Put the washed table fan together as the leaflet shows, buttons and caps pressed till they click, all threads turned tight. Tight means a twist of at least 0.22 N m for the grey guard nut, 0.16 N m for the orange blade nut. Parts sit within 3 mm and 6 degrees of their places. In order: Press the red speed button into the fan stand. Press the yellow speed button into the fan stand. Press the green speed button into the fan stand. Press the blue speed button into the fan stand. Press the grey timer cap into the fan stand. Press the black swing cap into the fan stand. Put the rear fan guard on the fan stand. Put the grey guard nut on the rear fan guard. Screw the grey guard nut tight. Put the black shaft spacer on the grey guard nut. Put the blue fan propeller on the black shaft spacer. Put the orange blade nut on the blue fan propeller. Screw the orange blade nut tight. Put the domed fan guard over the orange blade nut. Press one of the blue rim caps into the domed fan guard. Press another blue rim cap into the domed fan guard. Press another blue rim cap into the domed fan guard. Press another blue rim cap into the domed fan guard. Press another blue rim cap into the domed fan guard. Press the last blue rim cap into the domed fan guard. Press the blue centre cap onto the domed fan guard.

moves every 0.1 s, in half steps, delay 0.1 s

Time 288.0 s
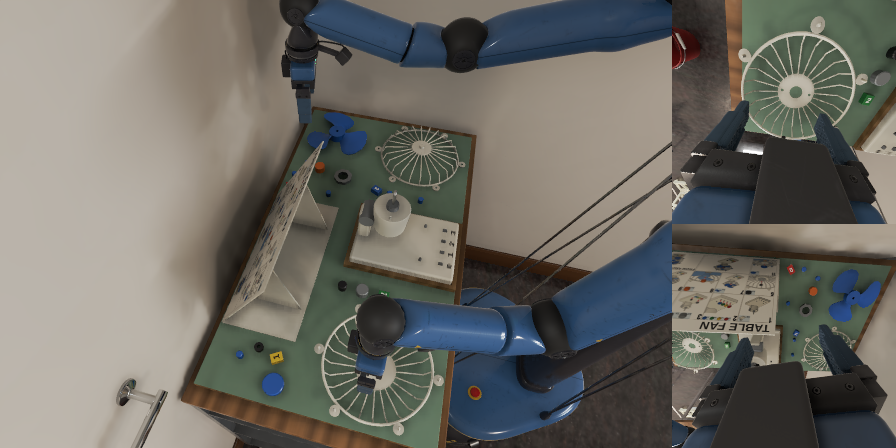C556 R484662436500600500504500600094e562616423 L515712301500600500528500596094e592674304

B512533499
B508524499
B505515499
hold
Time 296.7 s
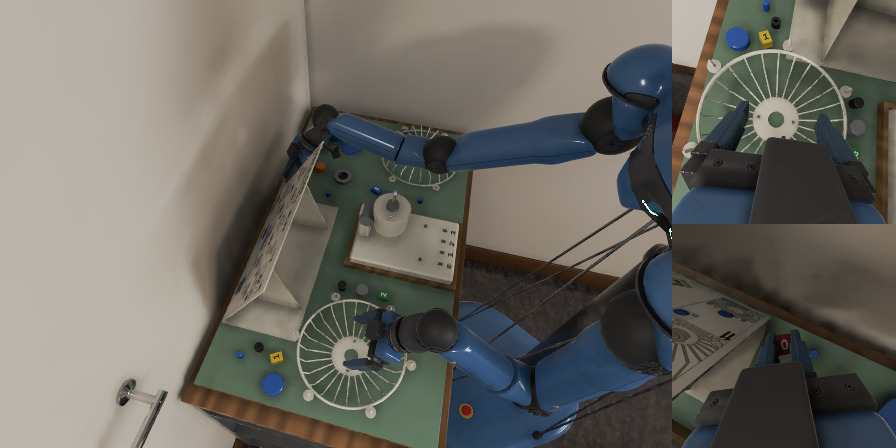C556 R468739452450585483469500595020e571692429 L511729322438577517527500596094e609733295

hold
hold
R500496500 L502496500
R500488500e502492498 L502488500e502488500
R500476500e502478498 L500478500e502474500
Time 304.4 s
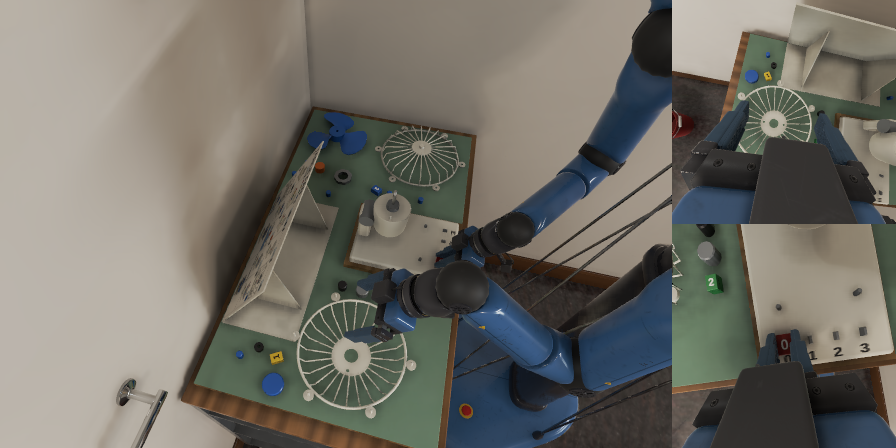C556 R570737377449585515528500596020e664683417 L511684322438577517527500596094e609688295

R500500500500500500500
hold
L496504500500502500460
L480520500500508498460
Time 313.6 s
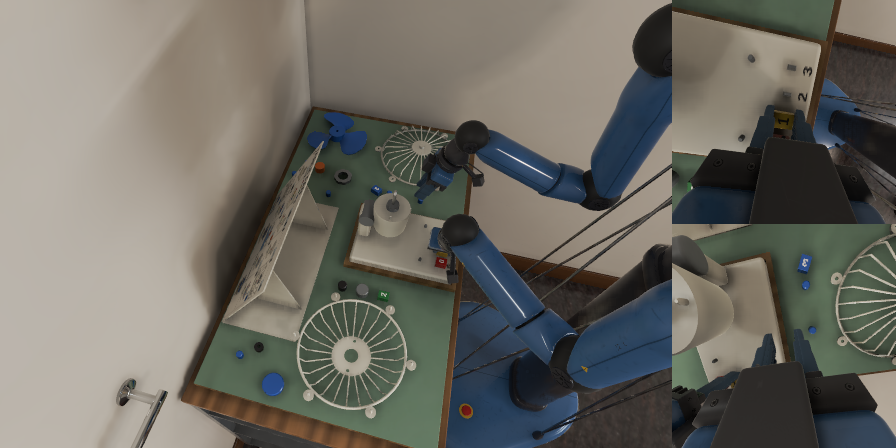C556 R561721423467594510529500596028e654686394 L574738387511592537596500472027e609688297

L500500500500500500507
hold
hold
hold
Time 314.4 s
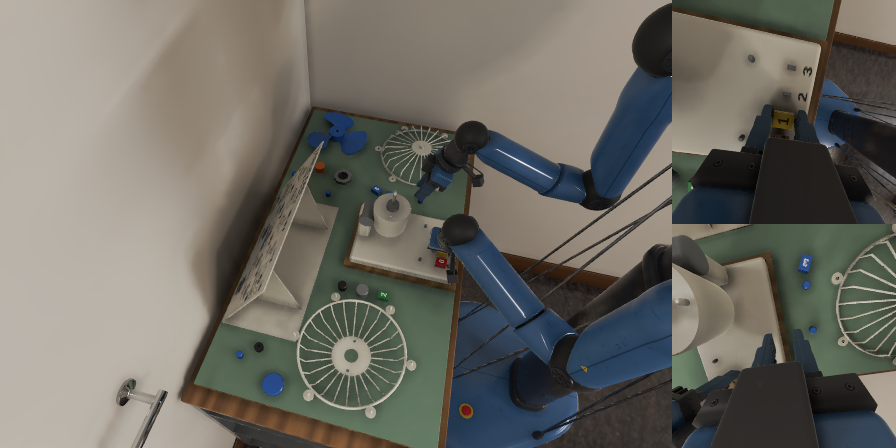C556 R561721422467594510529500596028e654686394 L574737386511593536596500472034e609688297

R492512420499500494500 L492444479504480500500
R488514397497500492500 L482450456510462497500
R481514387497498490500 L469466427518446498500
R475516388499498490500 L457482404526436502500
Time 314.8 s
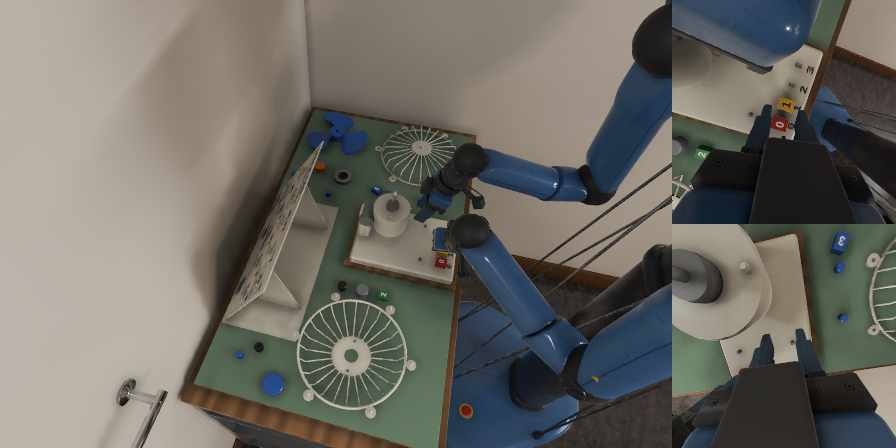C556 R559724403472596509529499596033e654687398 L571726380504590543600500492034e612687292

R463516391497500490500 L452488392533428505500
R454516396497500492500 L449488390535424511500
R443514403495498494500 L447486389536420519500
R435514410495498494500 L447484385534416523500
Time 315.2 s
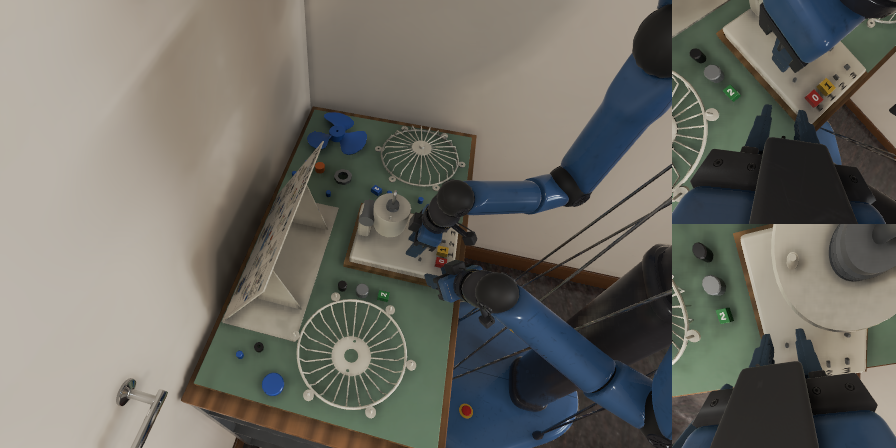C556 R548728377479597508528498596033e635687397 L559722353465574557585500552034e641678269

R430512418 L449484382529420525500
R430512424496500500500 L451486382521428526500
R444510441 L453486382514436525500
R462506459 L457488388510446521500
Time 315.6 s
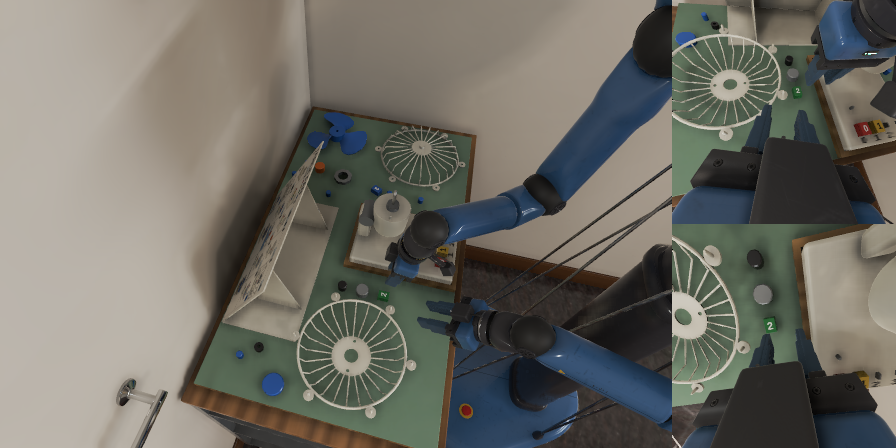C556 R536730362480598506528499596033e621685391 L550719331430558541551500586034e656669265

R478502480 L469492409505462514500
L480496436501476506500
L489496465500486504500
L495498486
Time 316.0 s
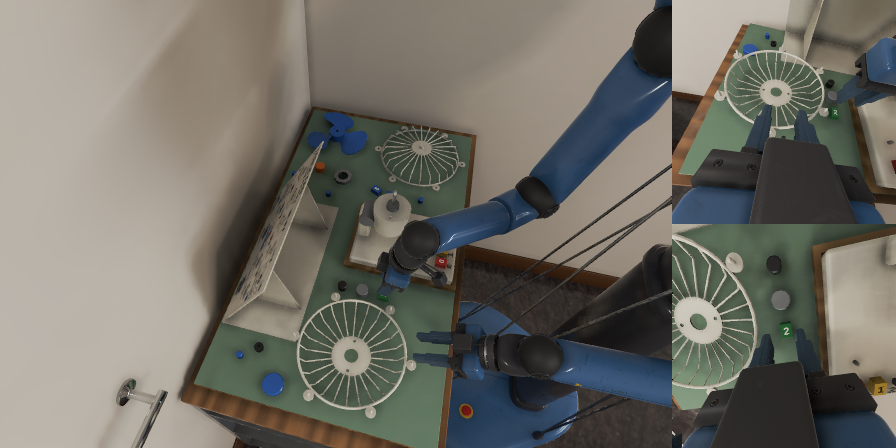C556 R532731358480598506528500596033e616684388 L544717314416550523527500596034e667666279

hold
hold
hold
hold
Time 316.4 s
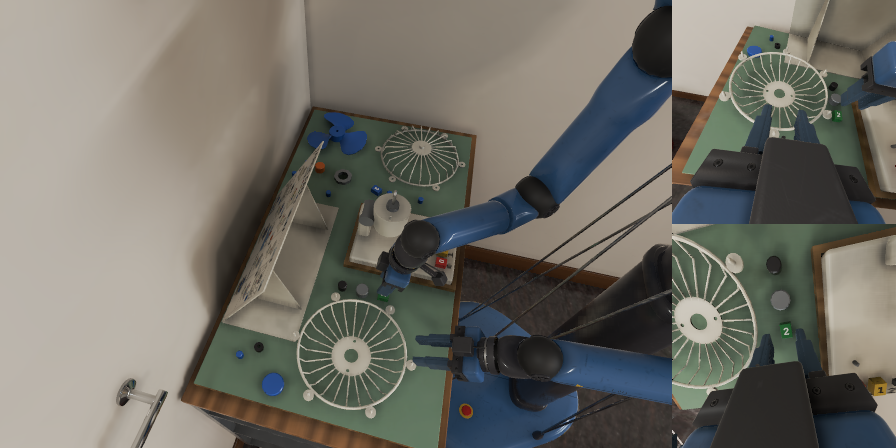C556 R532731358480598506528500596033e616684388 L544718313416550523526500597034e667666279

R502512502
R502526502
R500540502
R500548500
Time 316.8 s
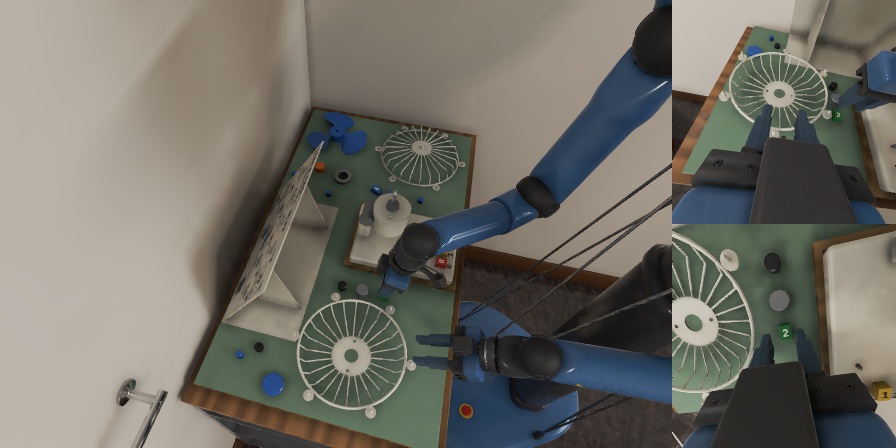C556 R532735358480598506528500596033e616684388 L544717313416550523526500597034e667666279

R500550500
R500548500
R502534500
R502518500500500500467
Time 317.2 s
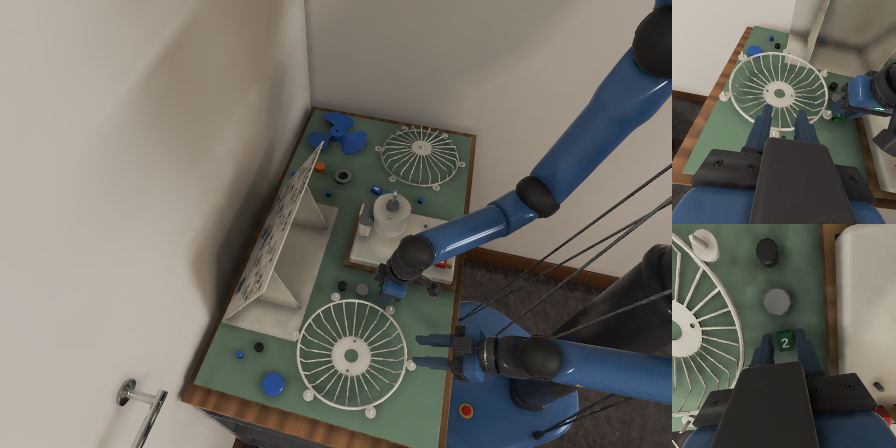C556 R532746358480598506528500596033e616684388 L544717313416550523526500597034e667666279

R500508500
hold
R500500500
hold
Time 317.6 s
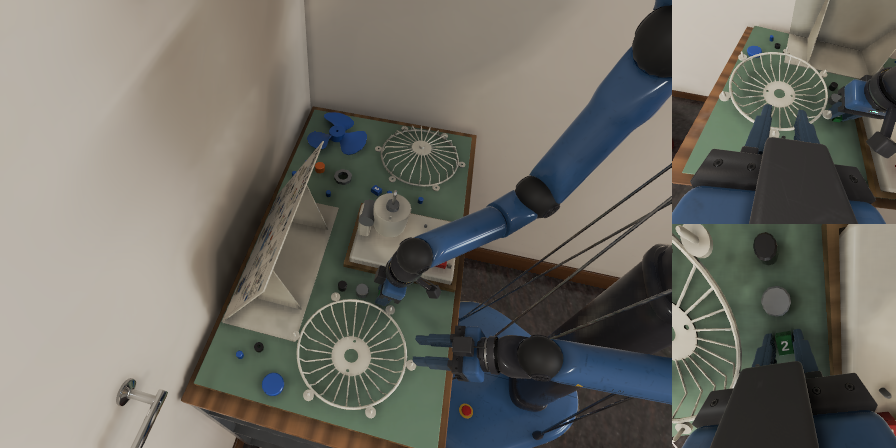C556 R532748358480598506528500596020e616684388 L544717313416550523526500597034e667666279

hold
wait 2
R500478500
R500456500
R502436502
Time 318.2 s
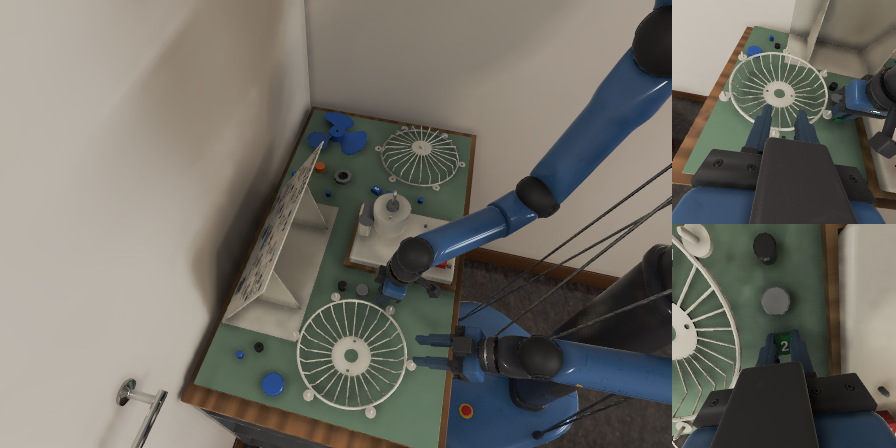C556 R532746358480598506528500596020e617684388 L544717313416550523526500597034e667666279

R511426509
R535442529
R561466552
R581484569500500500500
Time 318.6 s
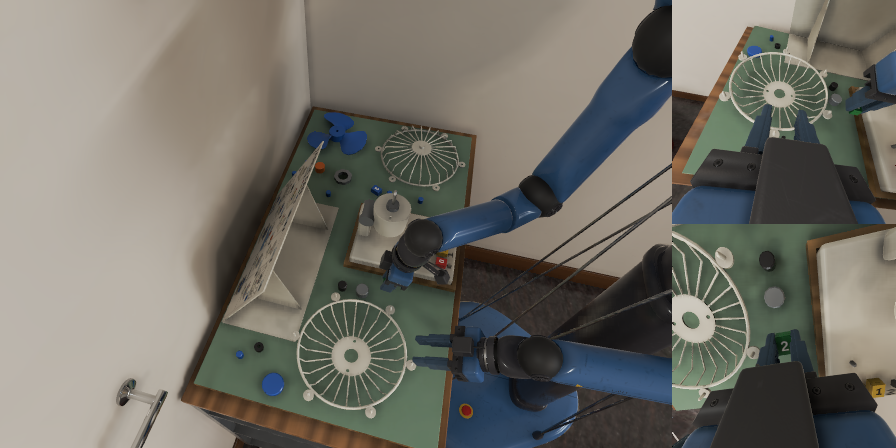C556 R535732361480598506528500596020e620685390 L543718313416550523526500596034e667666279

R592494576
R596496579
R596494579
R594500577
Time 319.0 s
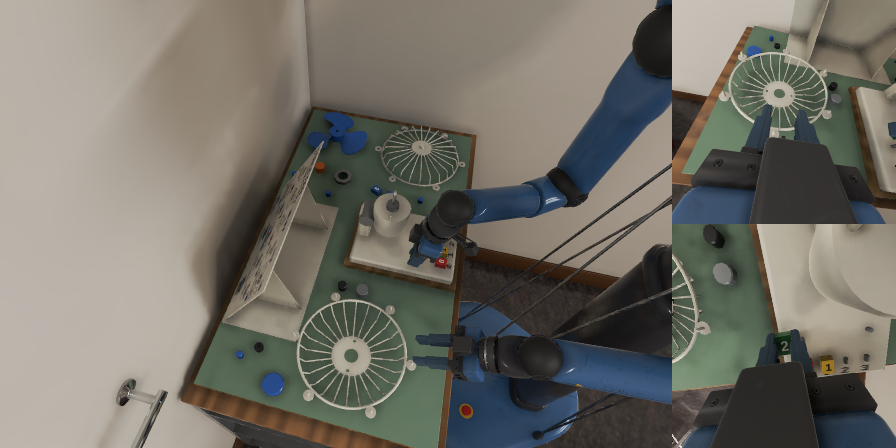C556 R557729379479598505528501596020e647687401 L544717314416549523526500596034e667666279

R587510572
R567520554
R543522532
R522514516
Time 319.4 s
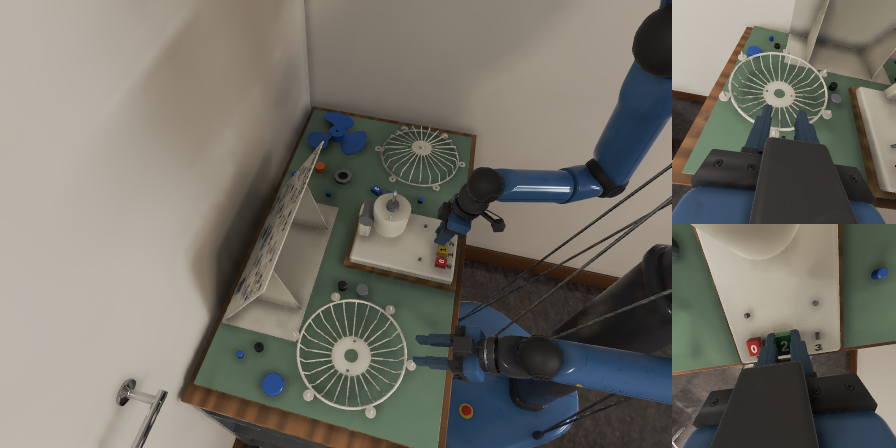C556 R573731392480598505528501596020e663685403 L544717313416549523526500596034e667666279

hold
hold
hold
hold
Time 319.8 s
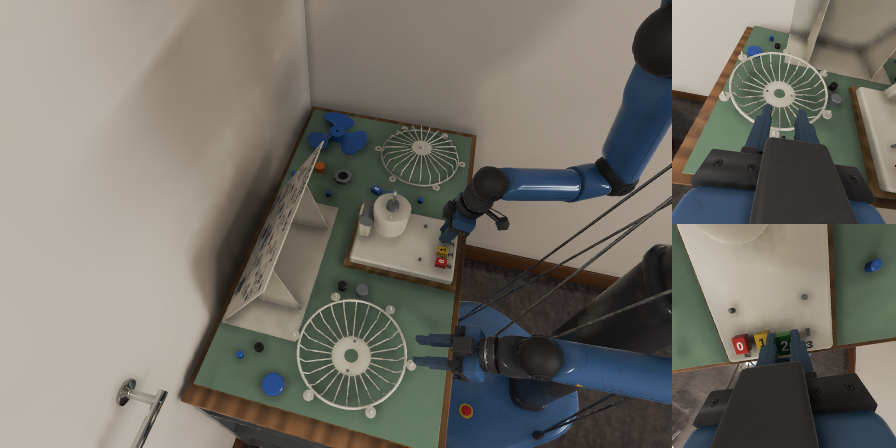C556 R575733394480598506528500596020e666684403 L544718313416550523526500597034e667666279

R500504500
R500510502
R500512502
R500510500
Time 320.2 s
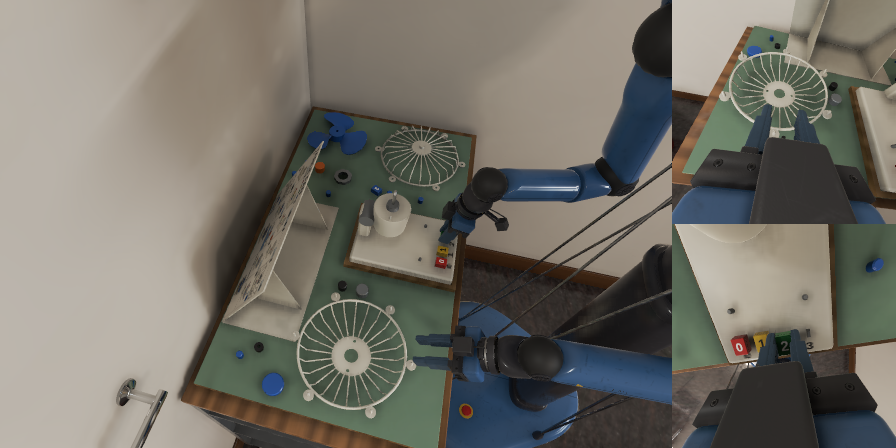C556 R575734394480598506528500596020e666684402 L544717313416549523526500597034e667666279

R500510500
R500512500
R500512500
R500510500
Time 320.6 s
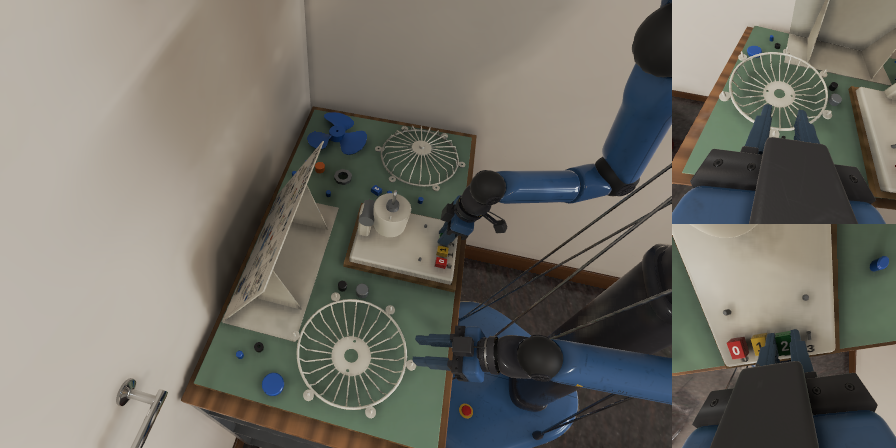C556 R575737394480598506528500596020e666684403 L544717313416550523526500597034e667666279

R500510500
R500510500
R500510500
R500514500
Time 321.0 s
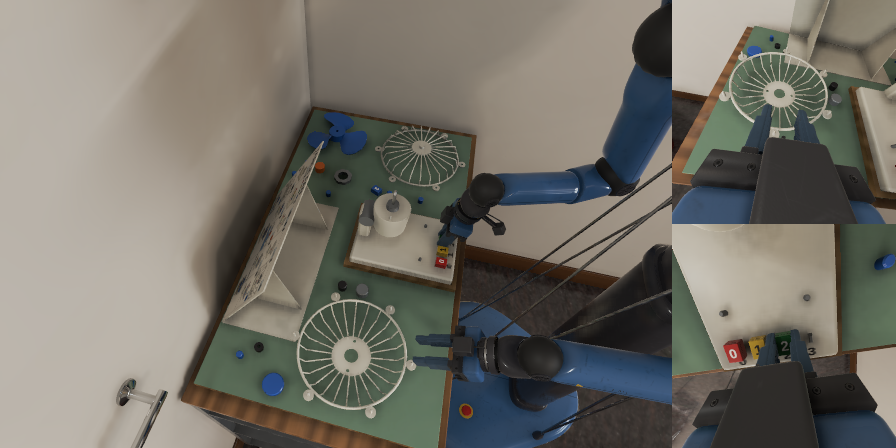C556 R575738394480598506528500596020e666684403 L544717313416549523526500596034e667666279

R500516500
R500518500
R498500500
hold
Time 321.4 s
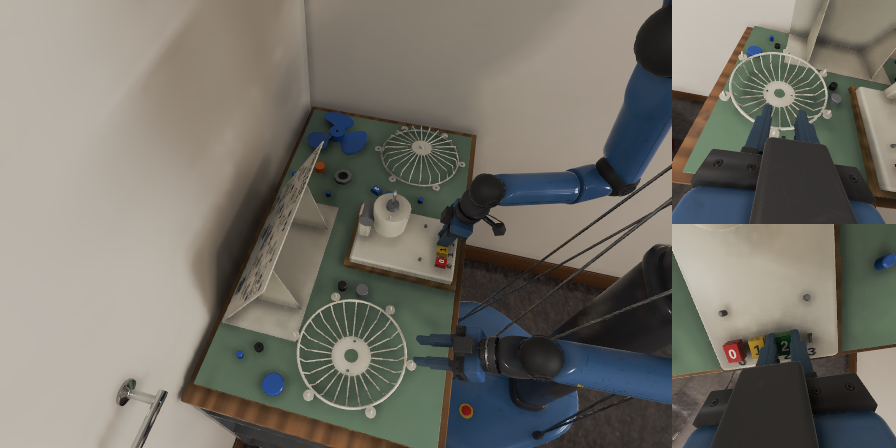C556 R575739394479598506528500596020e666684402 L544717313416549523526500596034e667666279

hold
hold
hold
hold
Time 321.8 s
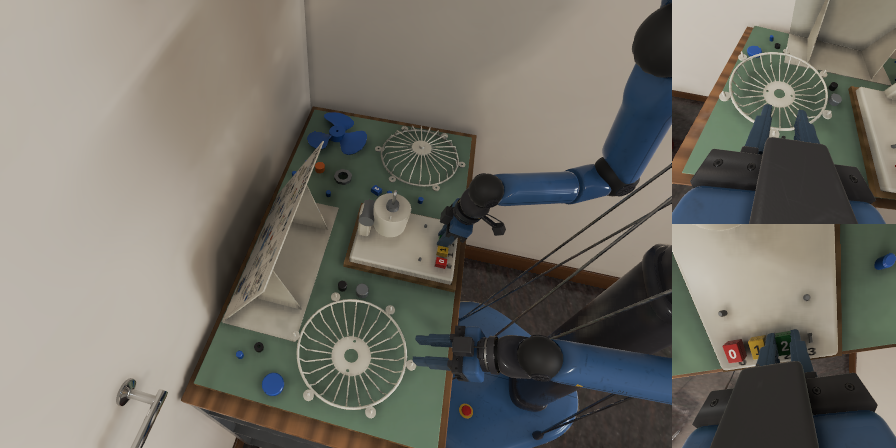C556 R575739394480598506528500596020e666684402 L544717313416549523526500596034e667666279

R500500500
R500500500500500500510
R500500500500500500508
hold
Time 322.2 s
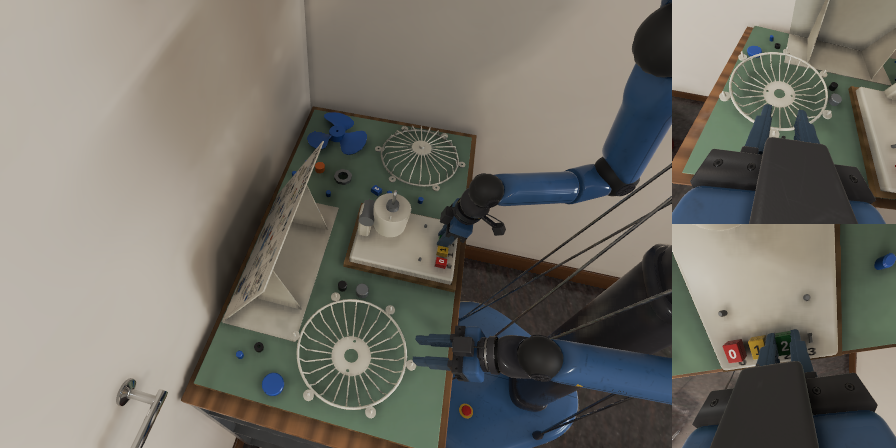C556 R575739394480598506528500596020e666684403 L544717313416550523526500597034e667666279

hold
R500496500
R500476500
R498454502500496500505
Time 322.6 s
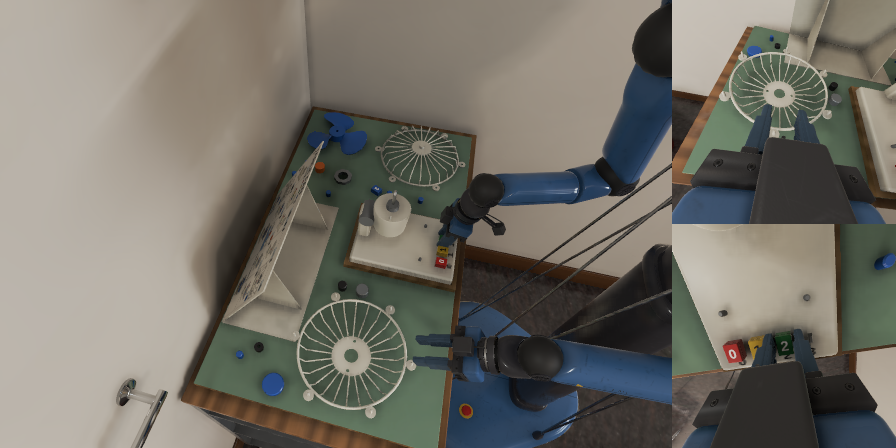C556 R575738394480598506528500596028e666684402 L544717313416550523526500597034e667666279

R487448511500470500500
R476456524500442500500
R466476539500428500500
R459496550500422500500
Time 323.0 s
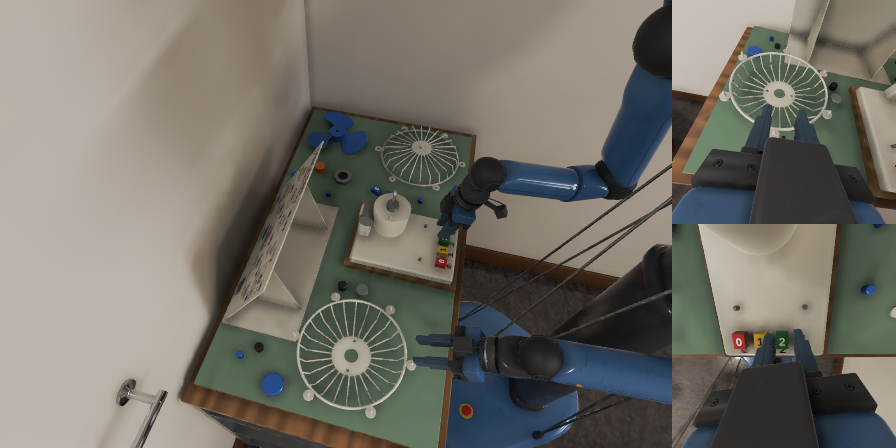C556 R572728398479598499498500600031e661685398 L544717313416549523526500596034e667666279

R455504555500416500500
R453506557502412500500
R455506557502406500500
R457504556502402500500
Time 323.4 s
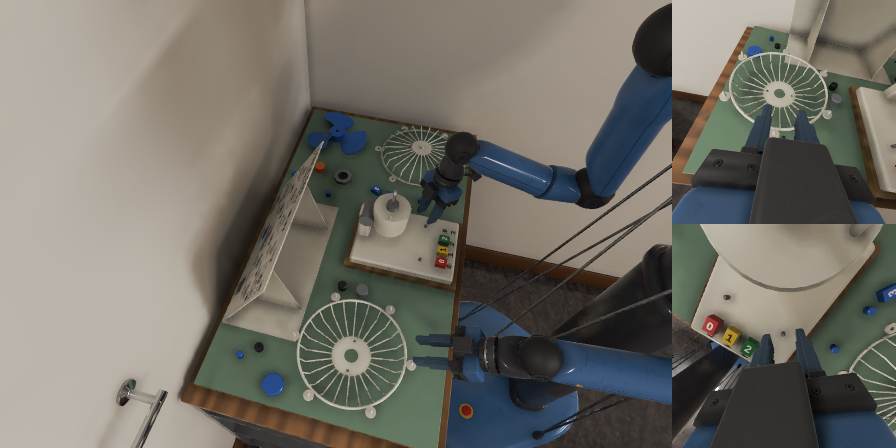C556 R563728408483598488445501584033e649687396 L544717313416550523526500597034e667666279

R457504556502400500500
R457502556502398500500
R457502558500398500500
R456502564500398500500
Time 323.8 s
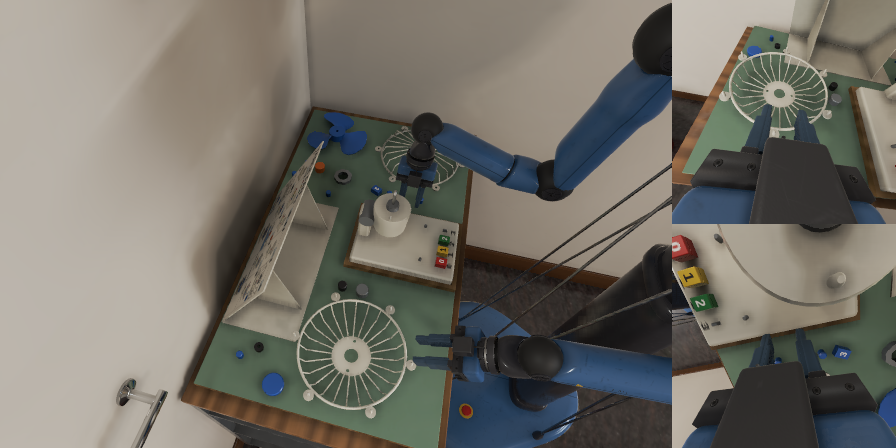C556 R553729421496598480403501523033e629687403 L544717313416550523526500596034e667666279

R451504571500400502500
R445506576502404502500
R449506573502418500500
R459504558502444500500
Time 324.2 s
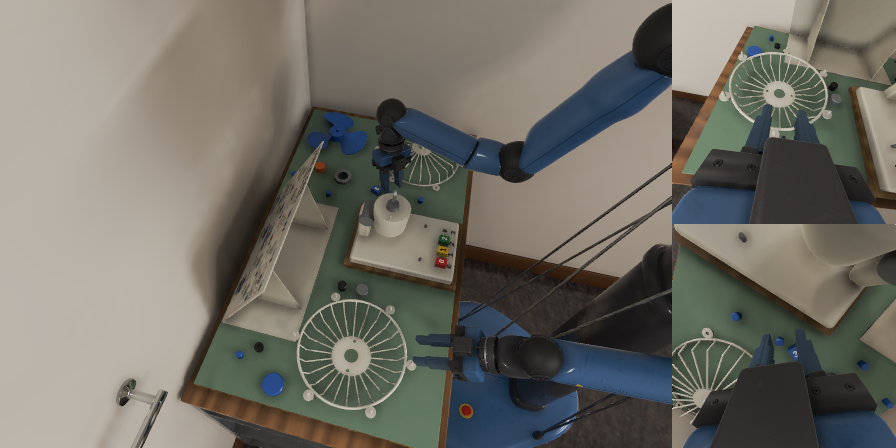C556 R543731436511598482414500449033e608680413 L544717313416550523526500596034e667666279

R473502537502468502500
R489500515500486502500
hold
hold
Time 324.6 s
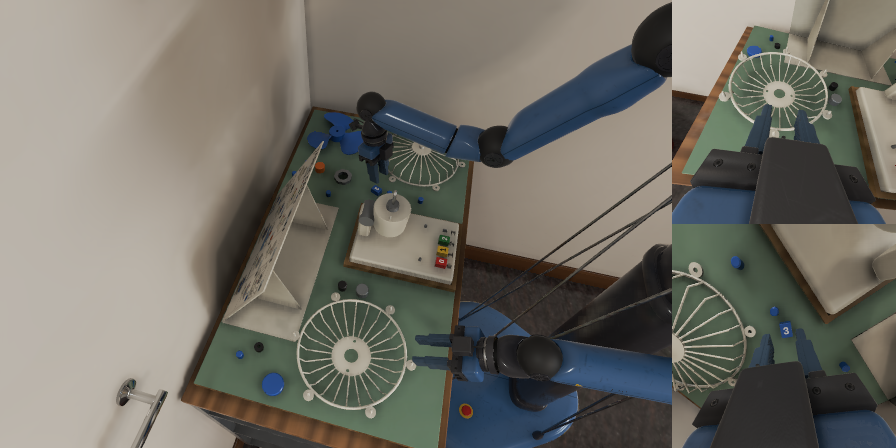C556 R536731445516598485432500426033e599675419 L543718313416550523526500596034e667666279

hold
R498512498
R498526496
R500538496
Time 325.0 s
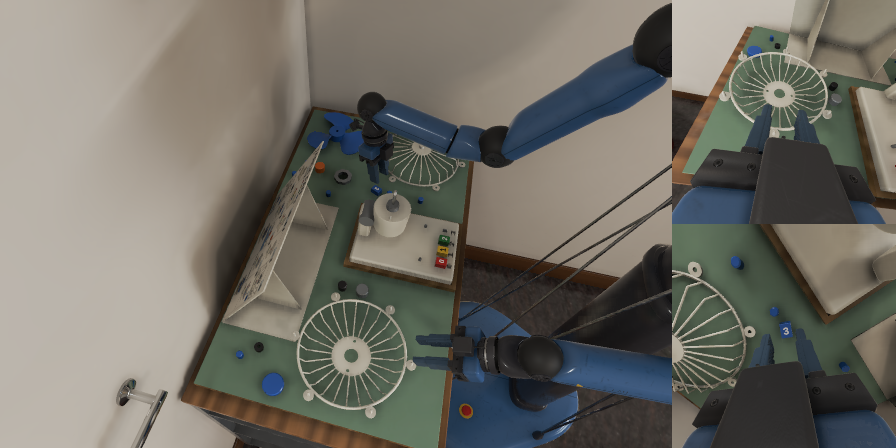C556 R536732445516598486432500427033e599675419 L544717313416549523526500597034e667666279

R502548498
R500550500
R500546500
R500534500
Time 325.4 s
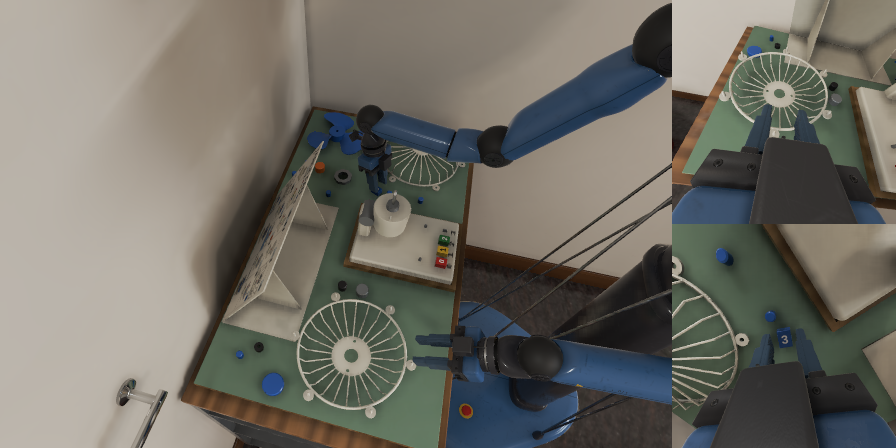C556 R536743445516598485432500427033e598675419 L544717313416550523526500597034e667666279

R500520500502500502467
R500508500
hold
hold
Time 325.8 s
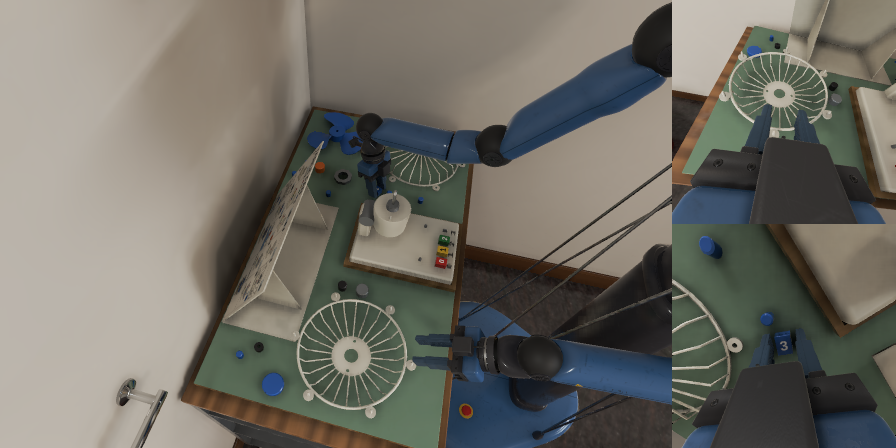C556 R536747445515598486432500427031e598675419 L544717313416550523526500597034e667666279

hold
hold
hold
hold
R500480500
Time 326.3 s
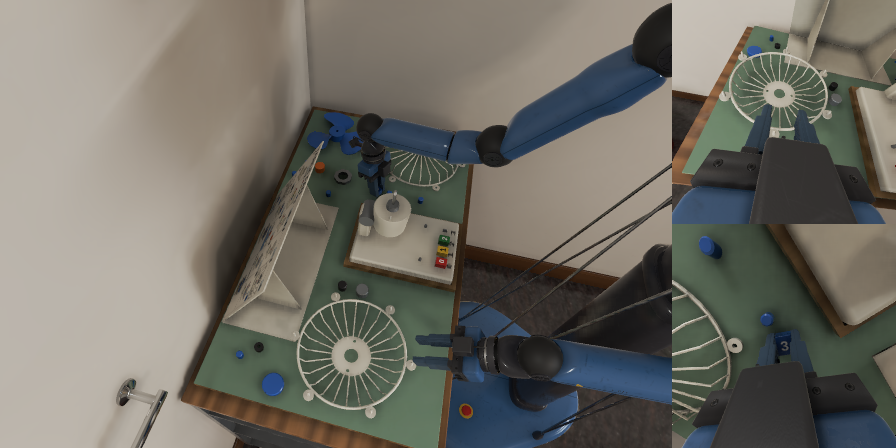C556 R536747445515598486432500427020e598675419 L544717313416550523526500597034e667666279

R500456500500502500500
R502436498500510500500
R507428491498524498500
R526448473498556498500
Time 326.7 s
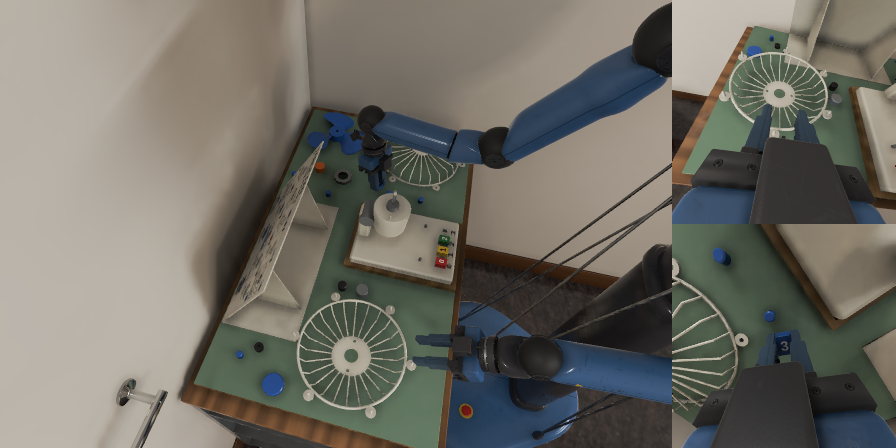C556 R536737444514598486428500431020e601676418 L544717313416550523526500597034e667666279

R544476454500586498500
R555498441500602500500
R560510438500608500500
R559512440498610500500
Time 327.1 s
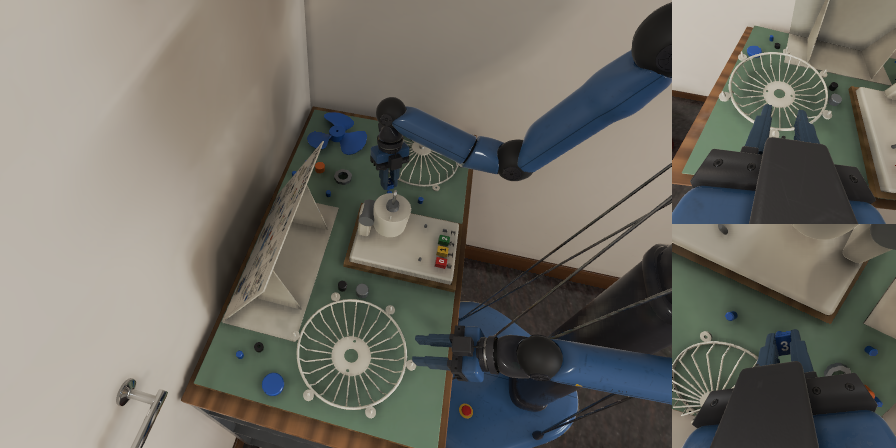C556 R546732434502598480401500489020e619684409 L543718313416550523526500596034e667666279

R553508447498608500500
R550504451500608498500
R550502451500608498500
R550498451500606500500
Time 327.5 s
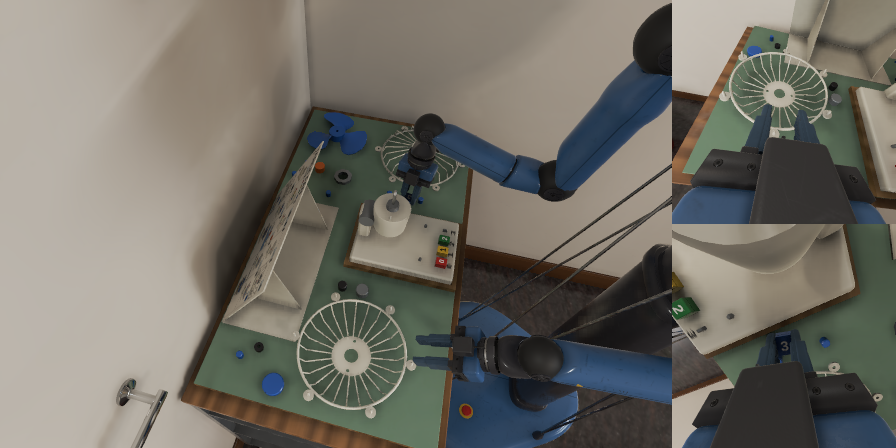C556 R556734424489598484419500558020e635687401 L544717313416549523526500597034e667666279

R552492451498602500500
R554492451498594500500
R555494449500586500500
R551496449500576500500
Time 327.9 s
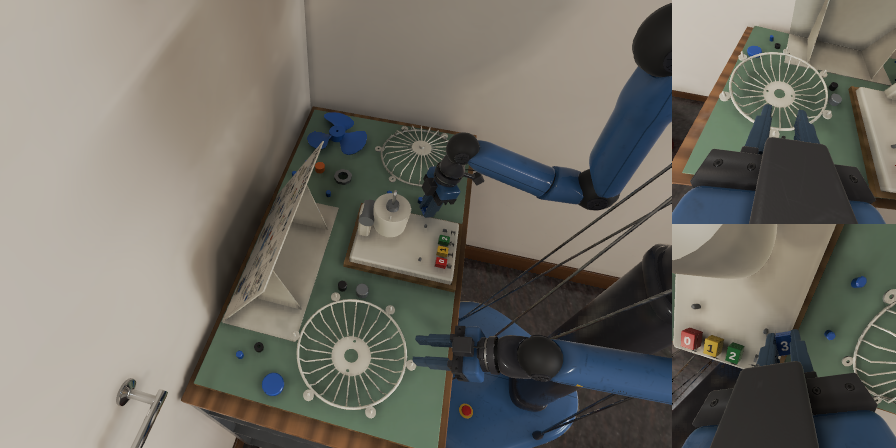C556 R568732413480598496483500598020e656686394 L544717313416549523526500597034e667666279

R542502454498556500500
R529506467498536500500
R515504485
hold
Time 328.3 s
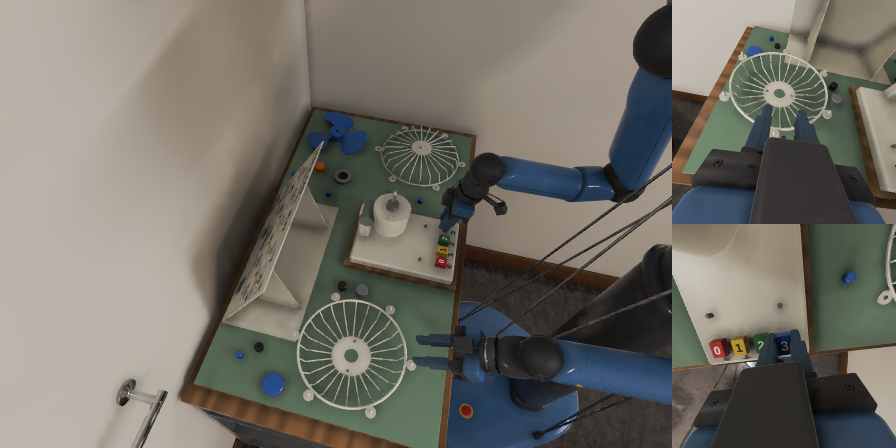C556 R578733403481598506527500596020e669683398 L544717313416549523526500597034e667666279

hold
hold
R500504500
R502508500
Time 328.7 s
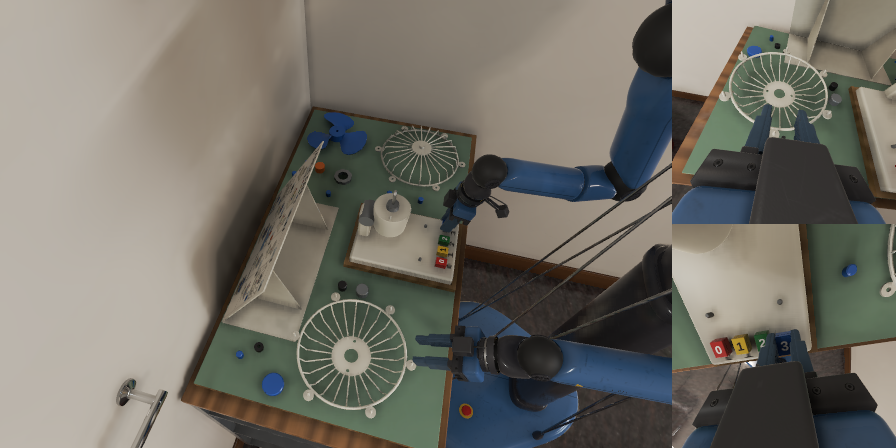C556 R578733402481598505528500596020e669683398 L544717313416550523526500597034e667666279

R502510502
R500510502
R500512500
R500512500
